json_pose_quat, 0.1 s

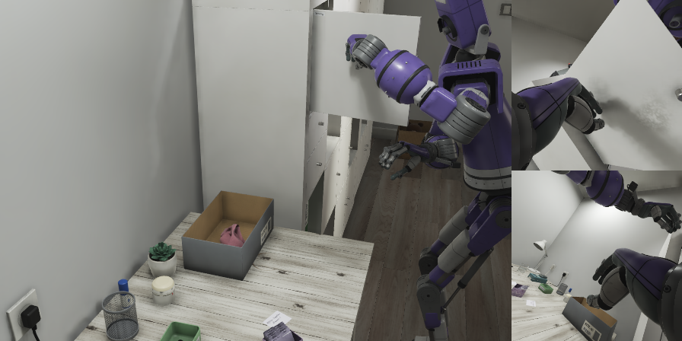R 242 333 277, 58 60 -56, 46 32 83, 32, tips 15 23 124, 21 70 125, 4 70 125, -13 71 121. L 379 225 570, 23 -63 -74, -25 70 -67, 10, tips 15 -34 124, 21 -60 125, 4 -59 125, -12 -60 121. Camera 165 1802 947, 29 -86 -43, -95 -32 -1
{"right": {"position": [0.242, 0.333, 0.277], "rotation": [0.153, 0.373, 0.799, 0.446], "gripper": 0.032, "thumb": [0.015, 0.023, 0.124], "index": [0.021, 0.070, 0.125], "middle": [0.004, 0.070, 0.125], "ring": [-0.013, 0.071, 0.121]}, "left": {"position": [0.379, 0.225, 0.570], "rotation": [0.064, -0.160, 0.920, -0.351], "gripper": 0.010, "thumb": [0.015, -0.034, 0.124], "index": [0.021, -0.060, 0.125], "middle": [0.004, -0.059, 0.125], "ring": [-0.012, -0.060, 0.121]}}

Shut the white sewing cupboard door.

{"right": {"position": [0.242, 0.333, 0.276], "gripper": 0.033, "index": [0.021, 0.071, 0.125], "ring": [-0.013, 0.070, 0.121]}, "left": {"position": [0.372, 0.185, 0.570], "rotation": [0.073, -0.190, 0.915, -0.347], "middle": [0.004, -0.059, 0.126]}}
